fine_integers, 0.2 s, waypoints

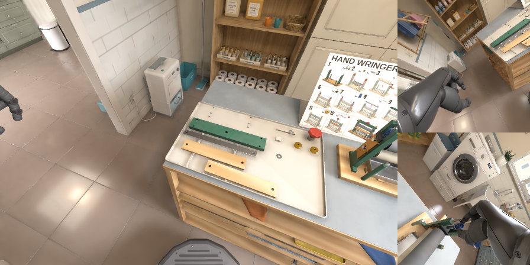R 290 -820 1083, -25 3 -97, -15 -99 1, 5, tips 16 32 124, 16 58 126, 7 45 63, -10 43 56, -22 42 51. L 327 403 1163, 0 0 -100, -94 34 0, 11, tips 15 -28 124, 15 -66 125, 6 -43 74, -10 -40 66, -22 -39 60. Base. Head 0 50. Camera 70 -1 1438, 64 0 -77, 0 -100 0
28981,-81988,108266,-31009,2296,4008,458,1595,3219,12417,1606,5822,12565,655,4533,6295,-1031,4273,5618,-2188,4173,5114,32661,40263,116320,18070,-25680,-25,1146,1486,-2812,12424,1535,-6615,12549,615,-4302,7376,-1026,-4048,6598,-2173,-3884,5969,0,0,0,-6,8733

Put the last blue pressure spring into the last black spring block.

29016,-81980,107852,-31006,2296,3983,0,1660,4191,12136,1683,4912,12268,650,4478,6310,-1067,4228,5570,-2118,4085,5181,32648,40252,116329,18067,-25674,-27,1132,1497,-2790,12428,1524,-6566,12540,581,-4335,7343,-1029,-4056,6610,-2149,-3881,5970,-4,4,1,-3,8727
